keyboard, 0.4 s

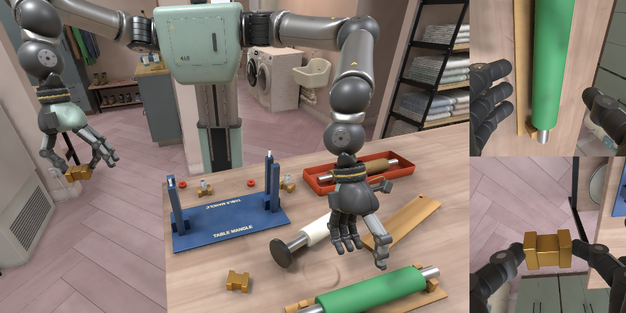R -389 300 489, 6 98 -21, 97 0 26, 40, tips 0 -30 144, 23 78 145, 0 28 146, -23 78 145. L 236 433 323, 14 86 -49, 23 -50 -83, 67, tips 0 43 144, 23 -42 147, 0 -42 146, -23 -42 146. Base. Camera 544, -3 52 86, 100 5 0

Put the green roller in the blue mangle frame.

R> x15 L> d7 f32 s19
